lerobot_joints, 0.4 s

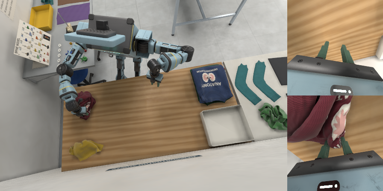R joints 111 21 -85 58 81 -82 21, 672 -171 50, 12 3 -99, -29 96 0, 36. L joints 138 88 -82 134 100 -105 33, 349 398 234, 19 7 -98, 21 97 11, 40. Torso joints 393. Base. Camera 781 495 1270, -30 -15 -94, -22 97 -9
{"right_j1.pos": 110.9, "right_j2.pos": 20.7, "right_j3.pos": -85.1, "right_j4.pos": 58.4, "right_j5.pos": 80.6, "right_j6.pos": -82.2, "right_j7.pos": 20.8, "right_grip.pos": 33, "left_j1.pos": 138.5, "left_j2.pos": 87.8, "left_j3.pos": -81.8, "left_j4.pos": 133.8, "left_j5.pos": 100.2, "left_j6.pos": -105.5, "left_j7.pos": 33.5, "left_grip.pos": 36, "t1.pos": 393.2, "forward.pos": 0.0, "left.pos": 0.0, "turn_left.pos": 0.0}

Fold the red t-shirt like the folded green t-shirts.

{"right_j1.pos": 111.7, "right_j2.pos": 20.7, "right_j3.pos": -86.9, "right_j4.pos": 58.3, "right_j5.pos": 82.0, "right_j6.pos": -81.4, "right_j7.pos": 20.9, "right_grip.pos": 19, "left_j1.pos": 138.4, "left_j2.pos": 87.9, "left_j3.pos": -81.8, "left_j4.pos": 133.8, "left_j5.pos": 100.1, "left_j6.pos": -105.4, "left_j7.pos": 33.4, "left_grip.pos": 36, "t1.pos": 393.5, "forward.pos": 0.0, "left.pos": 0.1, "turn_left.pos": 0.0}
